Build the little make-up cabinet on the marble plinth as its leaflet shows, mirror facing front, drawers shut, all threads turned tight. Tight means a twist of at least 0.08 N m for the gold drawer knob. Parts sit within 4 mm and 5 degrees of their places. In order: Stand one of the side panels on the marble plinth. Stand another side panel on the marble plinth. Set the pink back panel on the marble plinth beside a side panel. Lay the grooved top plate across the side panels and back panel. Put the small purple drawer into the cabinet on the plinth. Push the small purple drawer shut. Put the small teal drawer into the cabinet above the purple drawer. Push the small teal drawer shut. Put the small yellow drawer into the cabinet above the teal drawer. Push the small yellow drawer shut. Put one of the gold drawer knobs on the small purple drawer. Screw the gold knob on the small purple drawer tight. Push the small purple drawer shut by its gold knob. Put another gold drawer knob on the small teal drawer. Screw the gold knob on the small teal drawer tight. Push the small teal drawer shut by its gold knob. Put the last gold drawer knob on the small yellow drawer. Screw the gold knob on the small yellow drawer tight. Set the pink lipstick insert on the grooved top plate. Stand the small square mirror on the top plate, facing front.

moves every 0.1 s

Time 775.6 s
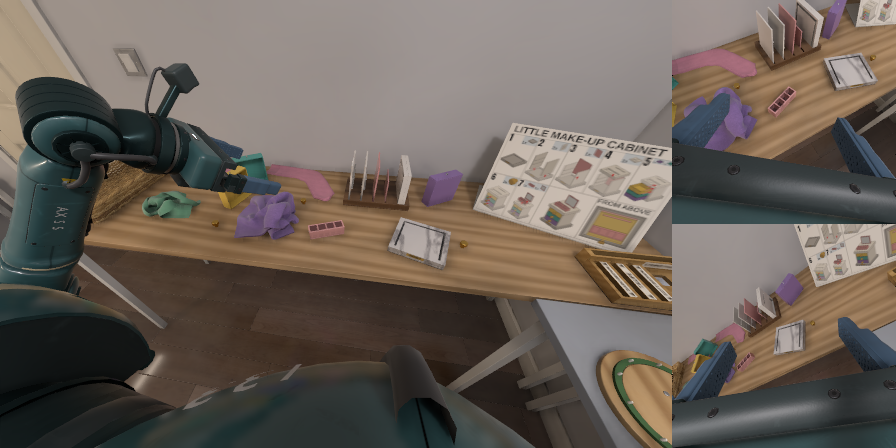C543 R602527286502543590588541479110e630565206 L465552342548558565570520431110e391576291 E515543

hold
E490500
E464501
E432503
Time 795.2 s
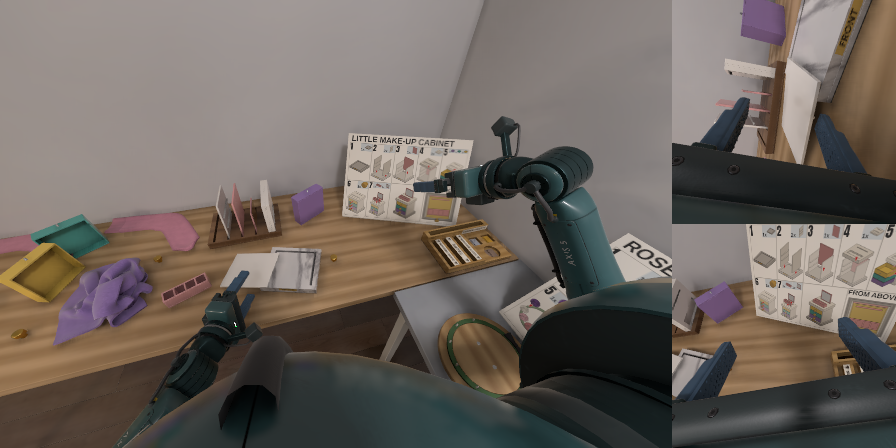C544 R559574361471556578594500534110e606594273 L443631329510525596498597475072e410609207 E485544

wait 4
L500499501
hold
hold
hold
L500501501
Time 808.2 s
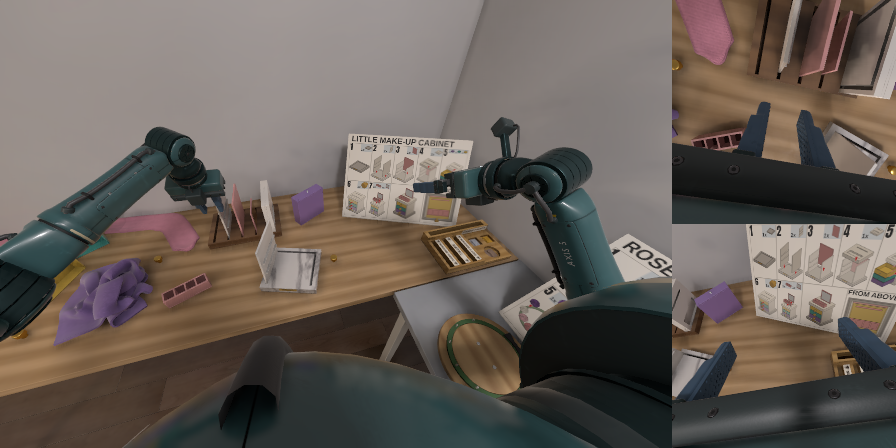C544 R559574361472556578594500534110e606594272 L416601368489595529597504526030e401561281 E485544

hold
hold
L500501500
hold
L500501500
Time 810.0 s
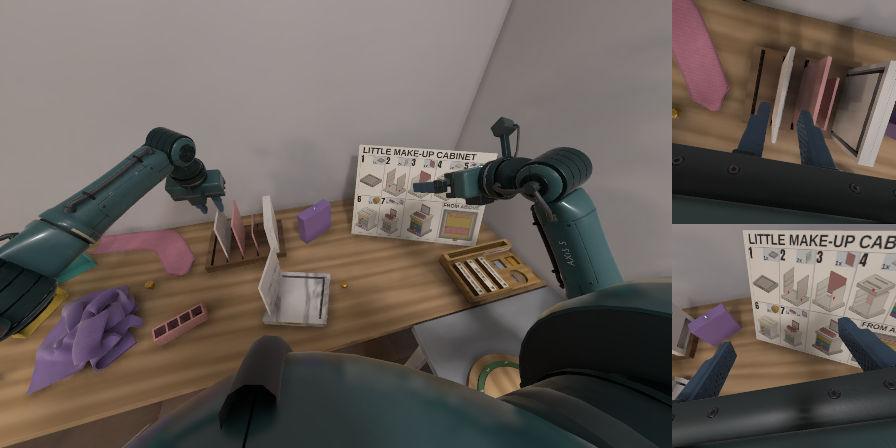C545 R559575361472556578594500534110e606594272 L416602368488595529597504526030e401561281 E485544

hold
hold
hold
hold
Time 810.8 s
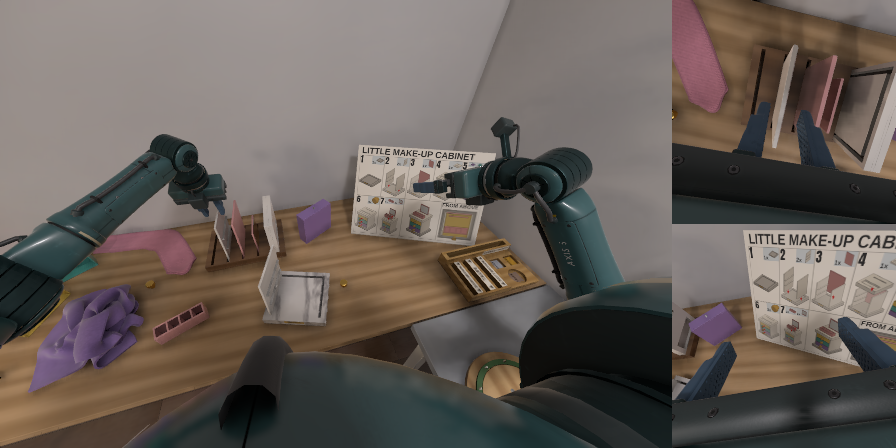C544 R559574361472556578594500534110e606594272 L415606370488595529596505526030e403562282 E485544

L496523506
L496522507
L497519506
L499515504500500500500
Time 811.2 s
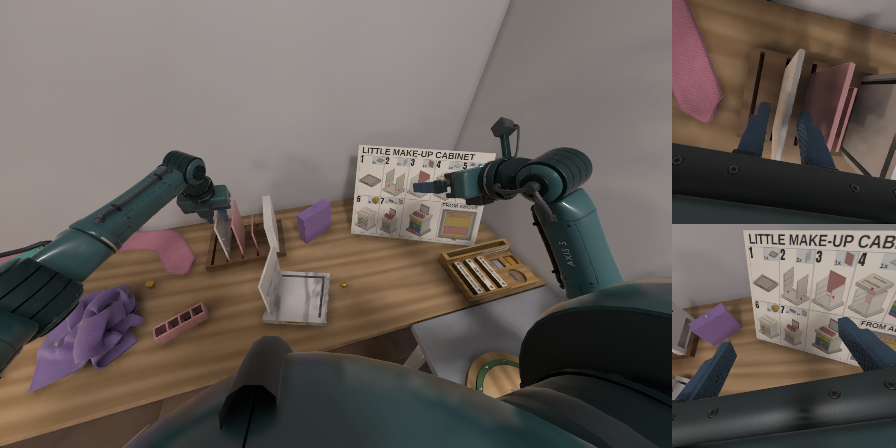C544 R559574361472556578594500534110e606594272 L413615372487595529596505526030e406565283 E485544

L499508502
hold
hold
L500500500500500500470
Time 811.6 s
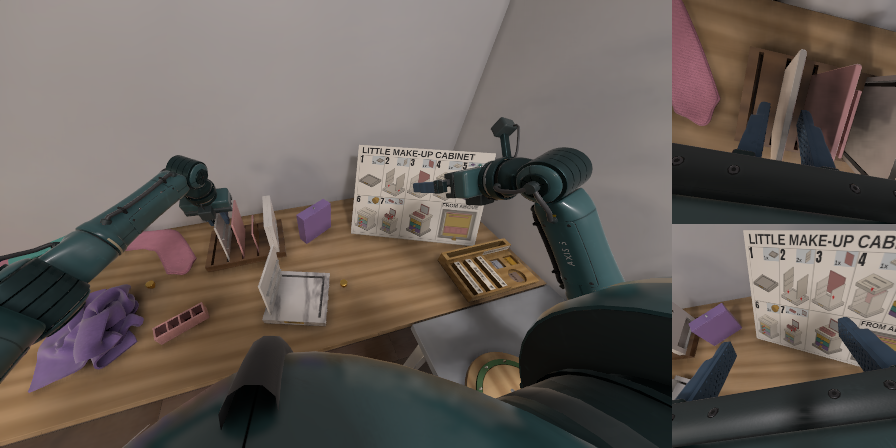C544 R559574361471556578594500534110e606594272 L413617373487595528596505526030e407565283 E485544

L500500500
hold
hold
hold
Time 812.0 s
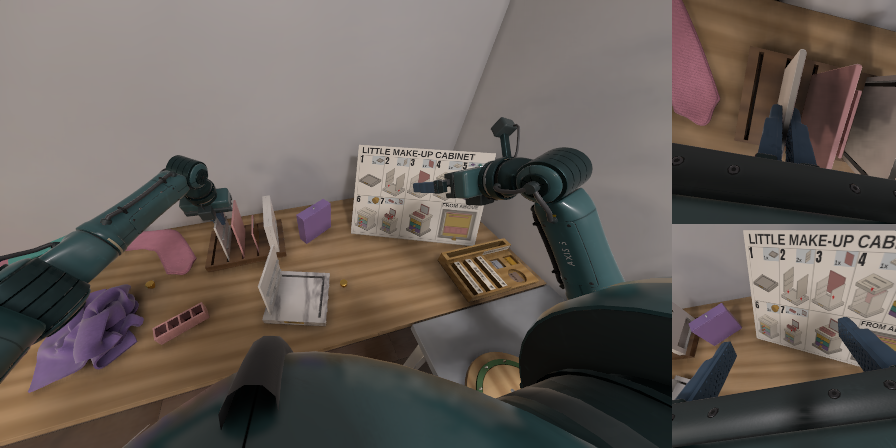C544 R559574361471556578594500534110e606594272 L413618373487595528596505527006e407565283 E485544

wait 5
L500499500
hold
hold
L500489500
L500478499
L501467496500496499500
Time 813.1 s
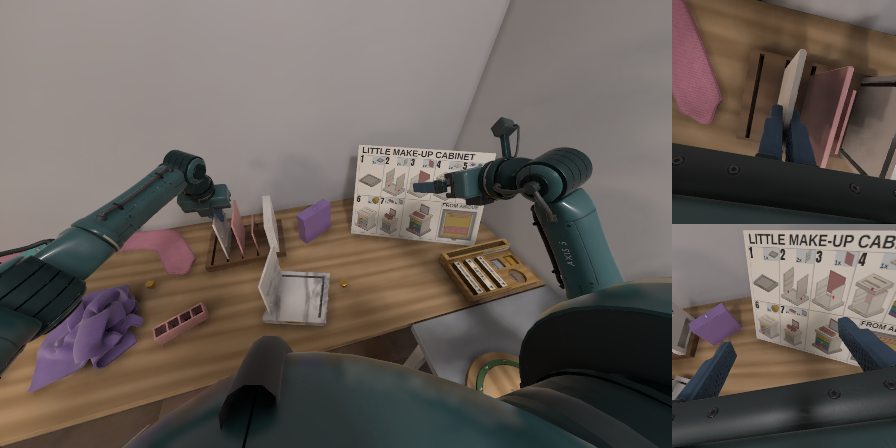C544 R559574361471556578594500534110e606594272 L413613373487595528596505526006e406564283 E485544

L502459492499490497500
L504452484497480493500
L507448476496470489500
L508446472496465488500
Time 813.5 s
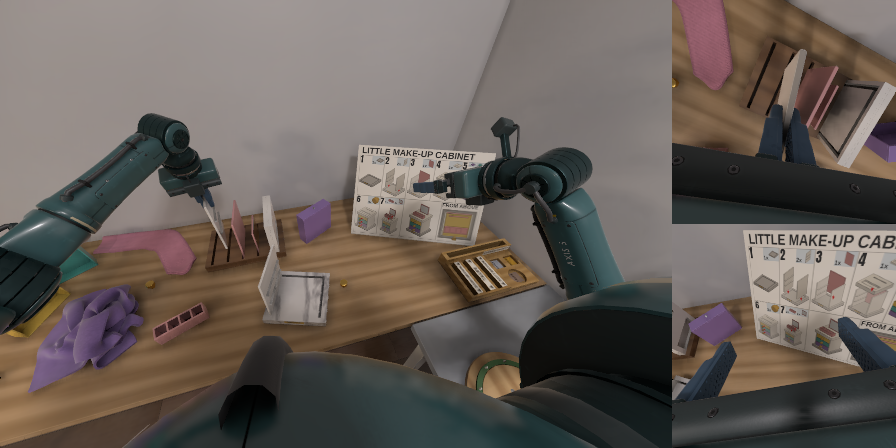C544 R559574361471556578594500534110e606594272 L415594366489597522585497552006e403558283 E485544

L509446472496464488500
L510446472495464487500e492476499
L510447472495464487500e488467497
L512451472495463488500e486461495
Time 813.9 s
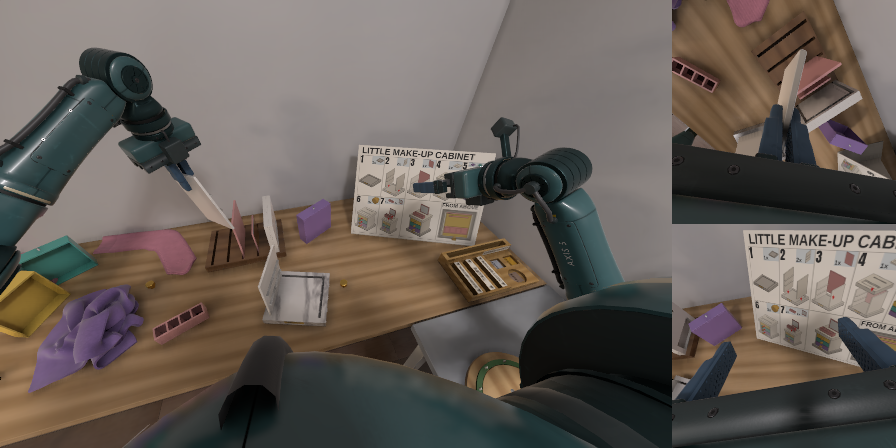C544 R559575361471556578594500534110e606594272 L419571354498599514546489588006e399548282 E485544

Re501500500 L516459472494463490500e488463493
L521474476493466492500e493469495
L525488480492468494500e496475495
L528497482491469496500e501477499
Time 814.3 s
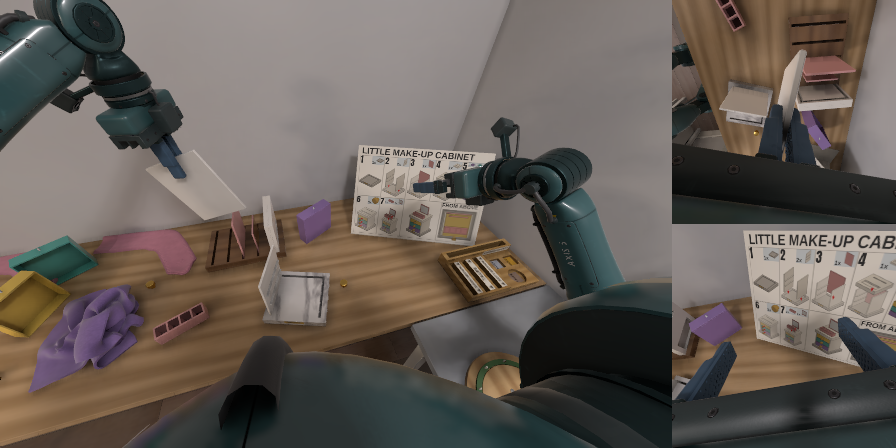C544 R559574361471556578594500534110e606594272 L428559344505600506496494600006e395535280 E485544

L528500483490470498500e504477500
L529500482490470500500e506474500
L530500481490468501500e508472500
L532500480490465504500e512474502
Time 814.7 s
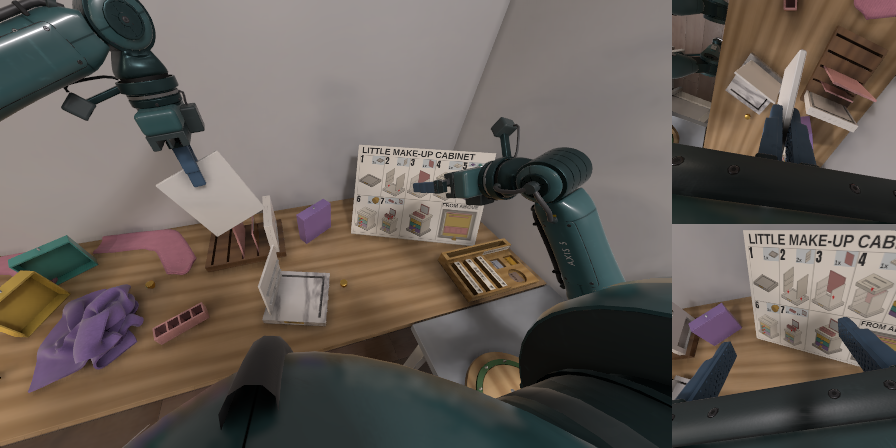C544 R559574361472556578594500534110e606594272 L440559337506600494453508588006e397524280 E485544

L533500479490463506500e516479506
L532500481490466507500e518481506
L530503483491469507500e518486507
L533513486492471507500e520496511
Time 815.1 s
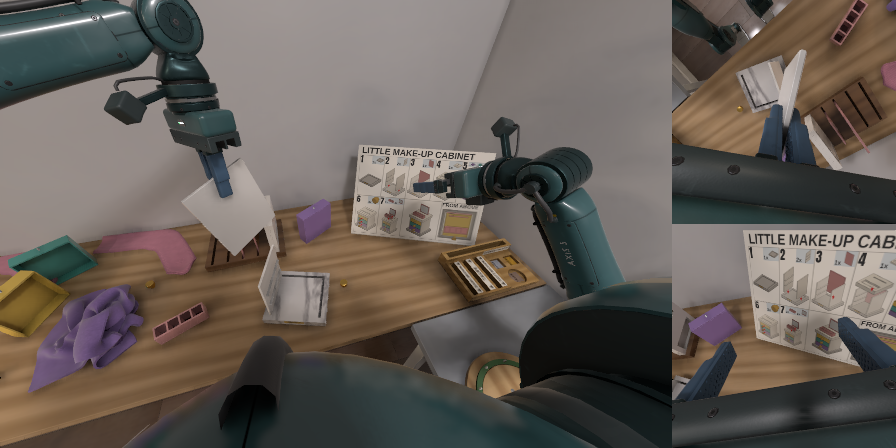C544 R559574361472556578594500534110e606594272 L454559329502598482416511552006e404516282 E485544

L538525489493473507500e522505515
L539537493494479506500e525512518
L537544498496485505500e526517518
L535548501497489504500e527522517
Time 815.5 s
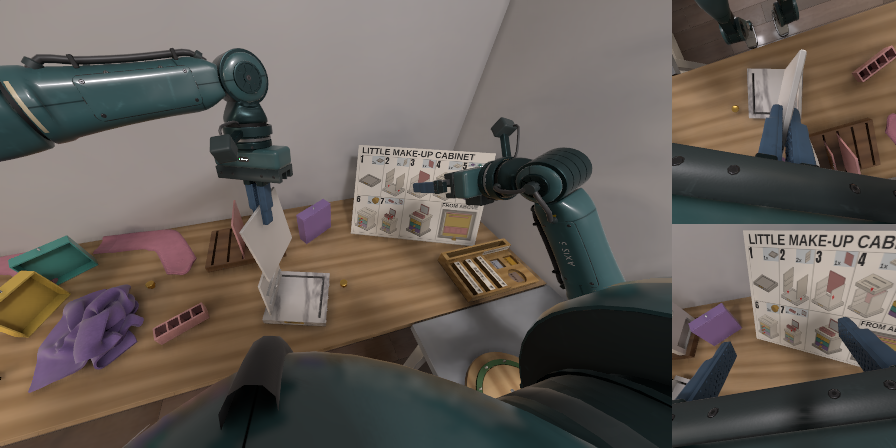C544 R559574361472556578594500534110e606594272 L470574326500596474403506523006e415520289 E485544

L535549501498491504500e529523516
L535548502499491504500e532525515
L534548502499491503500e533530514
L528545501499493502500
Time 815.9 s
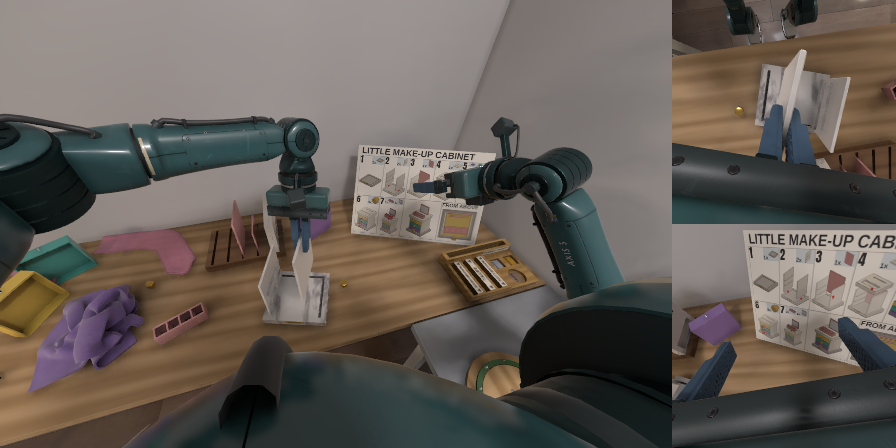C544 R559574361472556578594500534110e606594272 L485595326498595470400501509006e428531296 E485544

L521539501499495502500
L512530501
L505521501500499500500
L501511500
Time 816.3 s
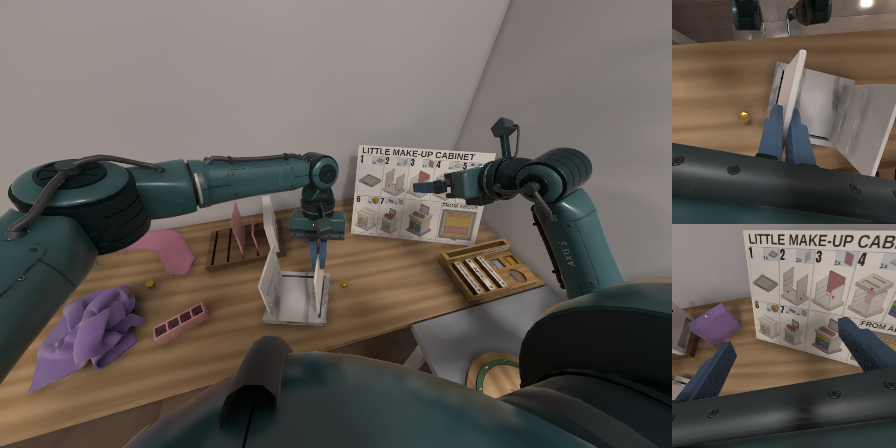C544 R559575361472556578594500534110e606594272 L491609327498595469400499504006e435540297 E485544

hold
L500500500
hold
L500500500
L500502500
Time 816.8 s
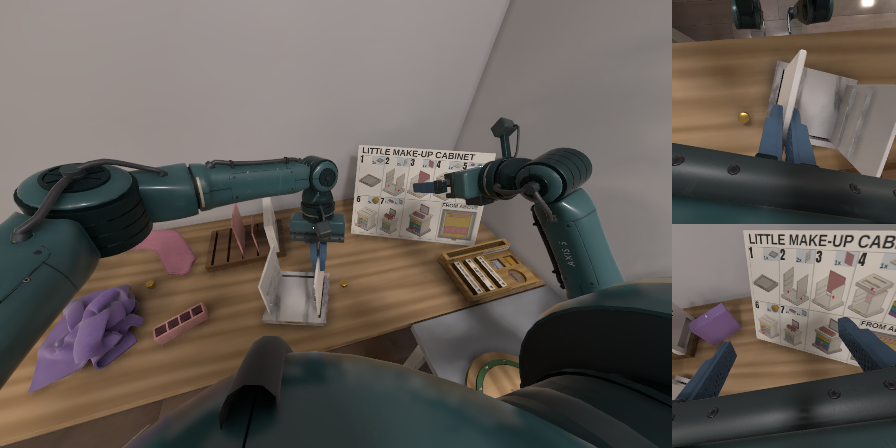C544 R559575361471556578594500534110e606594272 L491610327498595469400499504006e435541297 E485544

L501504499
L501505499501500500500
L501505500
L500505500
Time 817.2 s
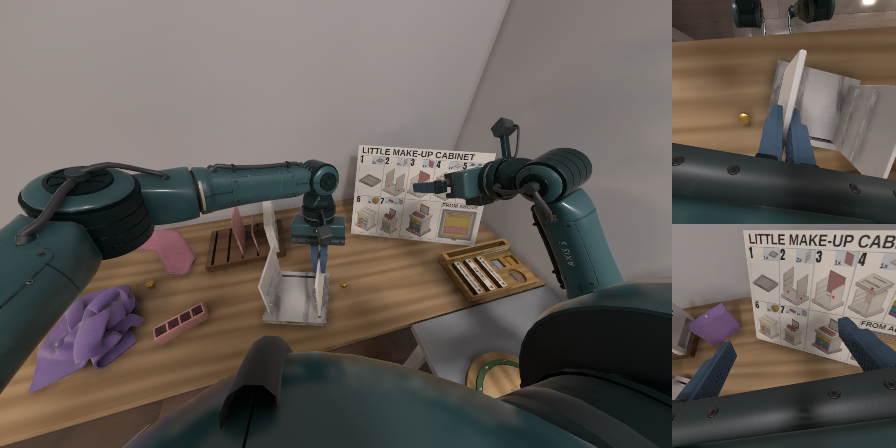C544 R559575361471556578594500534110e606594272 L491612327498595470400499504006e435542297 E485544

L500505500
L500505500
L500506500
L500506500
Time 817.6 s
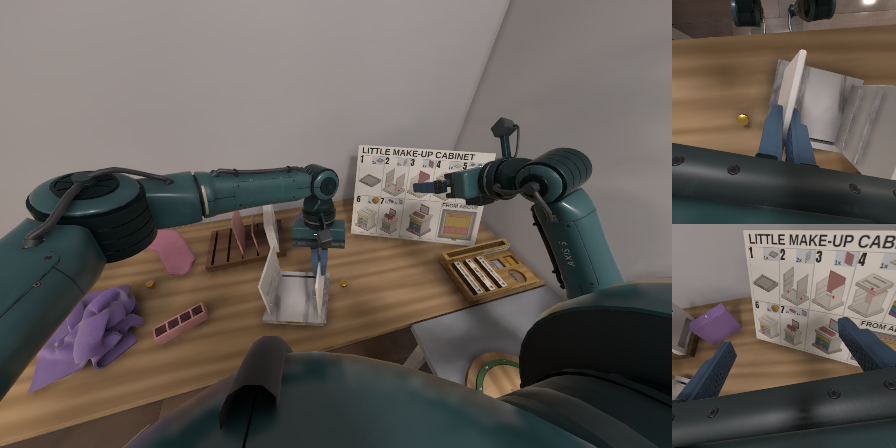C544 R559575361471556578594500534110e606594272 L491614326498595470400499504006e436544297 E485544

L500505500
L500505500
L499505500500499499500
hold
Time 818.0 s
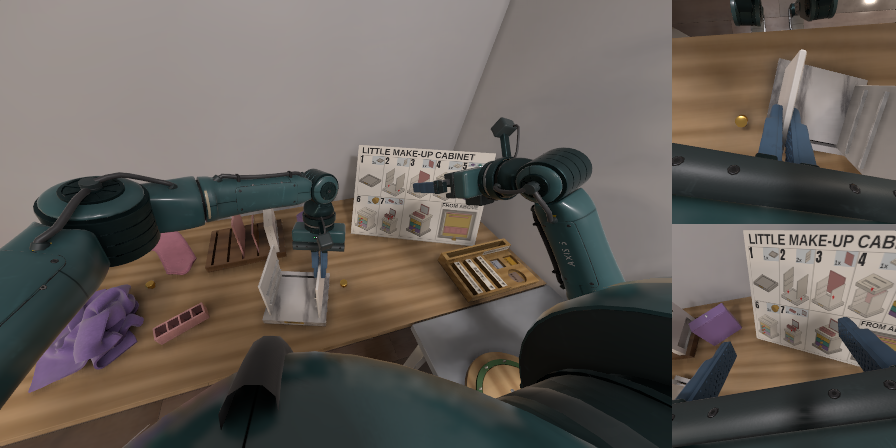C544 R559575361471556578594500534110e606594272 L491617327499595470400500504006e436545297 E485544

L500502500
hold
hold
L500500500500500500500
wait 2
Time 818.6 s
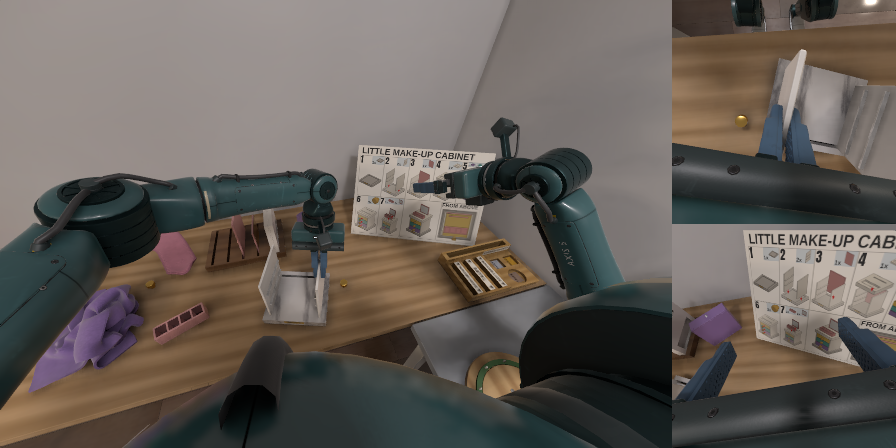C544 R559575361471556578594500534110e606594272 L491617327499595470400500504006e436545297 E485544

hold
L500500500500500500514
hold
hold
hold
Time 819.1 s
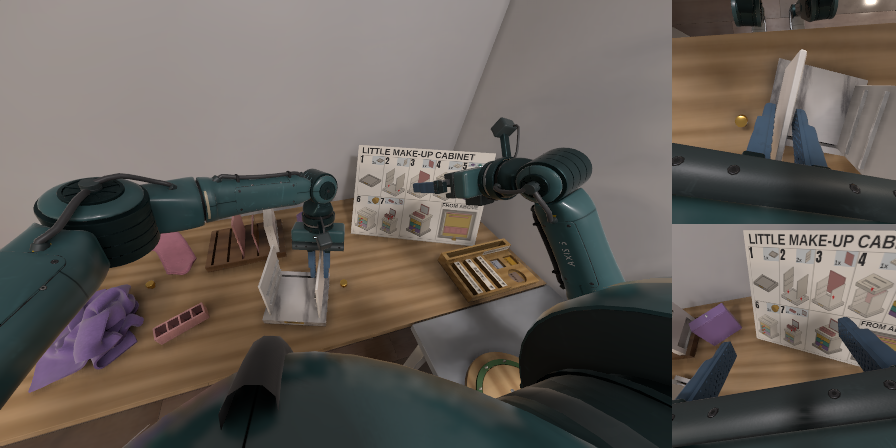C544 R559575361471556578594500534110e606594272 L491617327499595470400500504020e436545297 E485544

hold
L500495502
L500487504
L501475508501500500500
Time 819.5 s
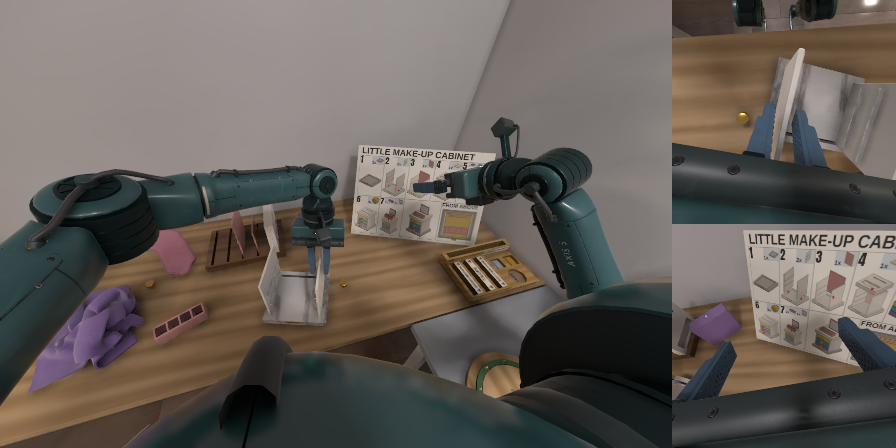C544 R559574361471556578594500534110e606594272 L491613328499595470400500504020e436544297 E485544

L500465511501502499500
L494462513503513495500
L486466514506527490503e483480497
L480475514509537487500
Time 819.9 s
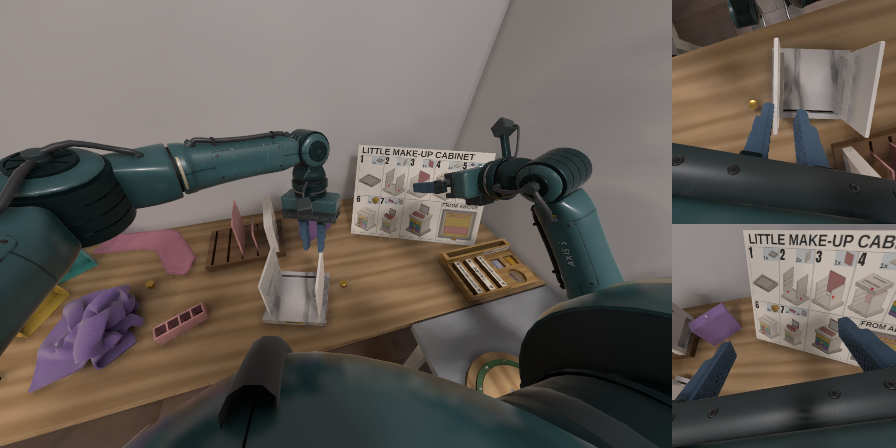C544 R559574361471556578594500534110e606594272 L487598333501597476405509530023e433536297 E485544

L478485513512541486500
L480494511512539487500
L483499510511533489500
L484501510512532491500e474501491
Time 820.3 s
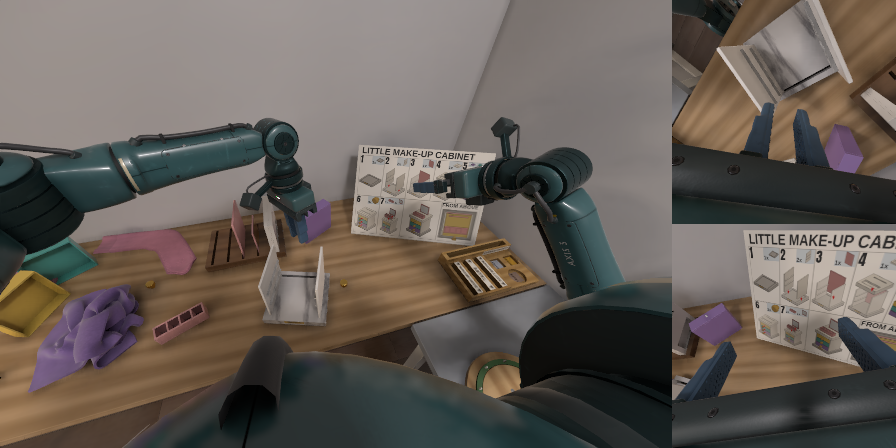C544 R559574361471556578594500534110e606594272 L479595338510599491437513576023e419536294 E485544

L481502512515535491503
L479502513518536492500
L478502513520536494500
L480501512519533496500
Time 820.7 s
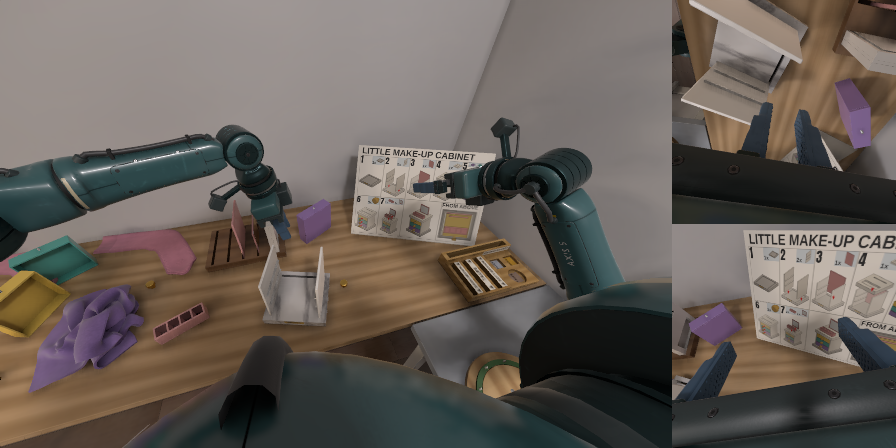C544 R559575361471556578594500534110e606594272 L470596344520597510485493599026e406538288 E485544

L481501511518528498500e477504486
L480501512520527501500
L476501515524530505503
L475501515525529507500
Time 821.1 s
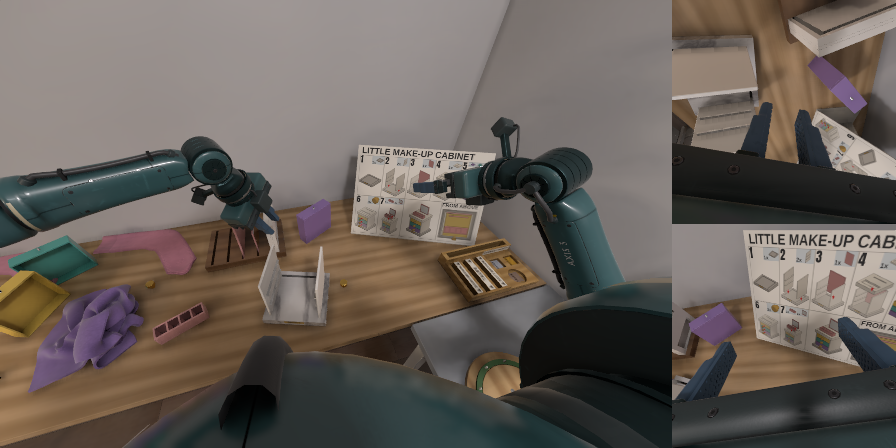C544 R559574361471556578594500534110e606594272 L461596349525592530527463589029e396540281 E485544

L477501513522524509503
L476501513521521513500
L473500514522521517500e486495486
L471500515522520521500
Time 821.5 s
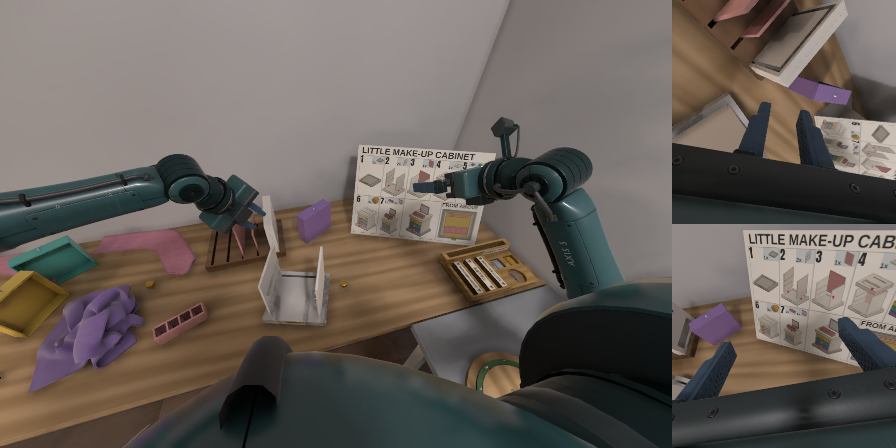C544 R559574361471556578594500534110e606594272 L450596355519583552562449560029e388541274 E485544

L472500514519516524500
L473502512516513526500
L474503512513511527500
L473509512510510530500
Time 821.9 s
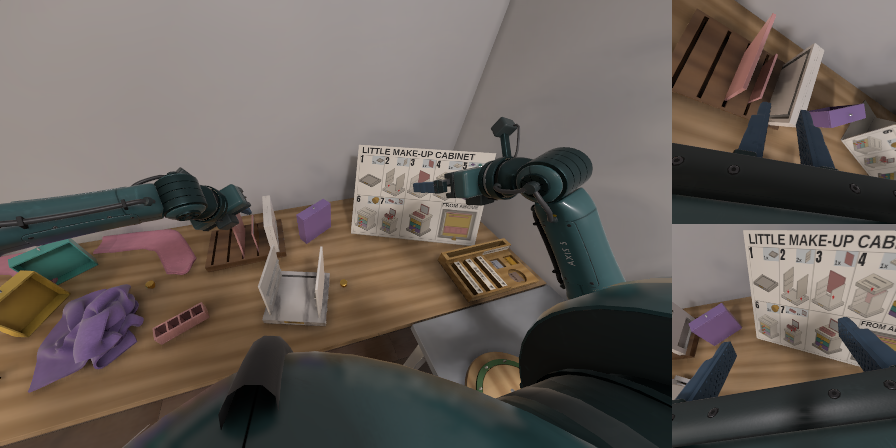C544 R559574361471556578594500534110e606594272 L438598360500574567588468535029e386539272 E485544

L472514512508509533500
L475516510506507530500
L482513507504504522500
L490508503502501512500
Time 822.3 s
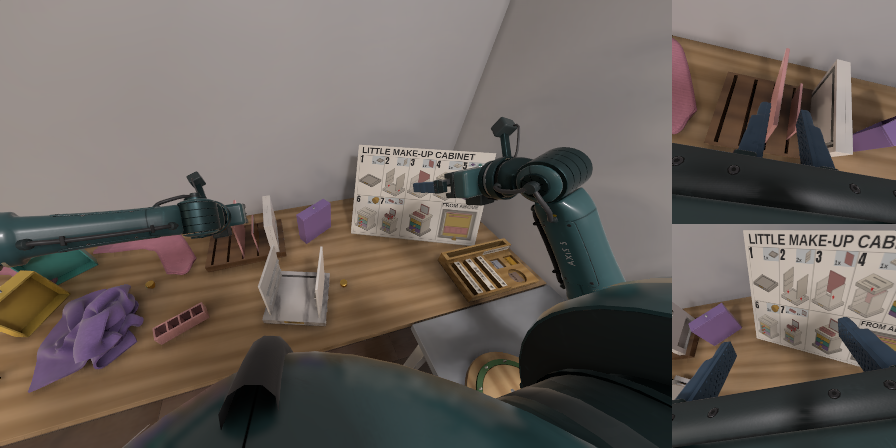C544 R559574361472556578594500534110e606594272 L429604364479565573597502526029e390540275 E485544

L496503501500500505500
L499501500500500501500
hold
hold
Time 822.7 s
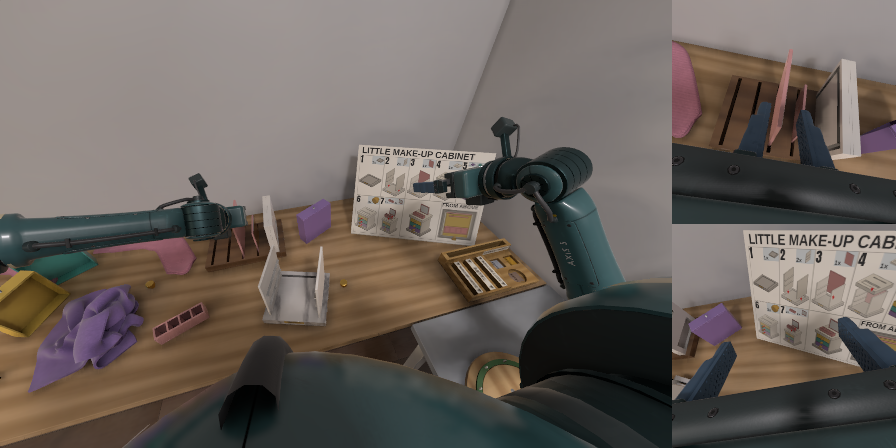C544 R559574361471556578594500534110e606594272 L428604364478564573597504526029e390541276 E485544

L498504505
L497509510500499500500
L495513515
L494515517
